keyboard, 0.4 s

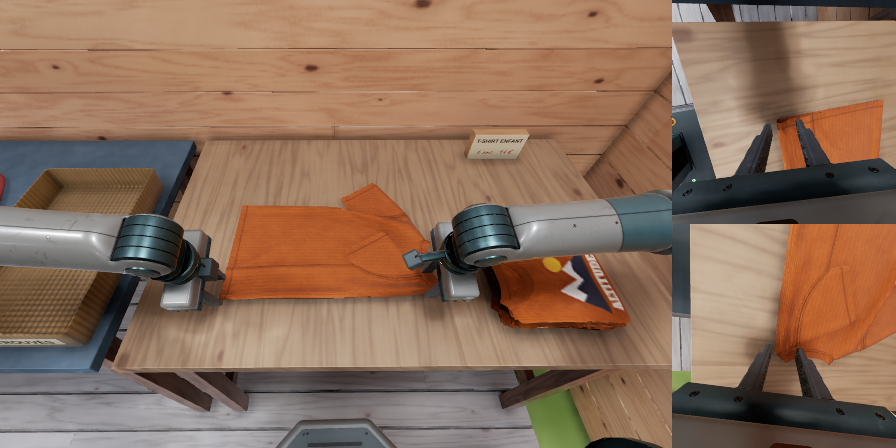R 198 589 319, -1 97 25, -3 -25 97, 42. L -248 590 303, -1 97 25, -3 -25 97, 43. Base. Camera 1440, 0 78 63, 100 0 0

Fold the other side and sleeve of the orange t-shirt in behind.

R> a1 r28 w19 k6 L> r29 w15 k5 z2
